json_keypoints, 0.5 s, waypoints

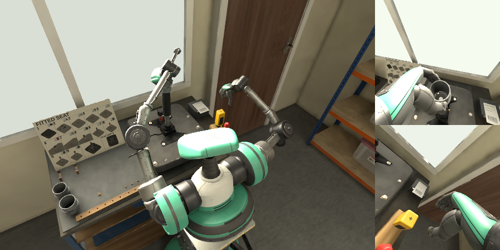R 498 -418 1051, 2 -14 -99, 99 -13 4, 55, tips 15 12 125, 21 82 126, 4 82 126, -13 83 122, -28 85 109. L 623 -76 1227, 27 -43 -86, -83 -56 2, 51, tips 16 -13 124, 24 -79 125, 6 -79 125, -10 -43 56, -22 -42 51. Base. Camera -298 363 1914, 60 -38 -71, -52 -85 2
{"right": {"points": [494.7, -401.2, 1170.3, 460.3, -412.7, 1049.8, 534.9, -422.8, 1053.0], "thumb": [14.9, 11.9, 124.6], "index": [20.9, 82.3, 125.6], "middle": [3.8, 82.1, 125.7], "ring": [-12.5, 82.6, 121.6], "little": [-27.7, 84.7, 109.4]}, "left": {"points": [589.5, -24.2, 1329.6, 592.9, -96.2, 1227.2, 652.1, -56.2, 1226.0], "thumb": [15.5, -12.8, 124.4], "index": [23.7, -79.5, 125.2], "middle": [6.3, -79.1, 125.1], "ring": [-10.0, -43.2, 55.8], "little": [-21.7, -41.6, 51.3]}, "base": [0.0, 0.0, 0.000]}

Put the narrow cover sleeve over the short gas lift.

{"right": {"points": [494.7, -401.6, 1169.9, 460.1, -413.1, 1049.5, 535.0, -423.2, 1052.7], "thumb": [15.0, 11.7, 124.6], "index": [20.8, 82.5, 125.6], "middle": [3.8, 82.3, 125.7], "ring": [-12.5, 82.8, 121.6], "little": [-27.6, 84.7, 109.4]}, "left": {"points": [592.0, -23.6, 1141.1, 601.6, -91.4, 1038.6, 648.6, -59.7, 1037.6], "thumb": [16.9, -35.9, 121.1], "index": [22.6, -68.4, 123.9], "middle": [6.2, -66.9, 122.2], "ring": [-10.3, -42.7, 56.0], "little": [-21.0, -40.8, 52.1]}, "base": [-0.1, -0.1, 0.000]}
